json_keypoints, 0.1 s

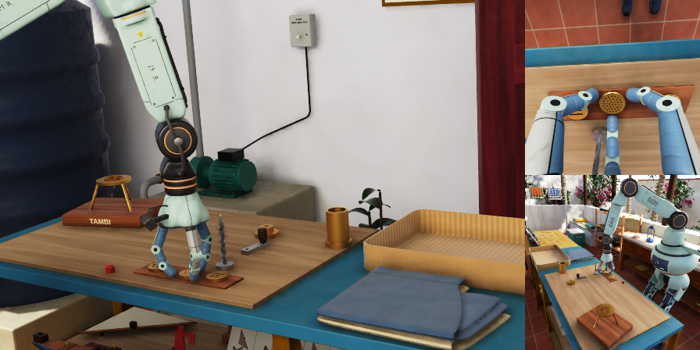R 359 -226 714, 0 0 -100, 55 83 0, 46, tips 0 -31 146, 27 15 146, -27 15 146. Base. Camera -824 -1246 1244, 80 56 -23, 56 -82 -8
{"arm": {"points": [359.7, -226.3, 833.8, 340.8, -253.7, 713.8, 377.5, -198.3, 713.8], "thumb": [0.0, -31.3, 146.4], "index": [27.4, 15.4, 146.4], "middle": [-26.9, 15.3, 146.1]}, "base": [0.0, 0.0, 0.000]}

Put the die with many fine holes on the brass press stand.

{"arm": {"points": [360.0, -226.2, 833.8, 343.3, -249.9, 713.8, 374.9, -202.2, 713.7], "thumb": [0.0, -26.4, 146.4], "index": [23.4, 13.4, 146.4], "middle": [-22.9, 13.3, 146.1]}, "base": [-0.1, -0.2, 0.000]}
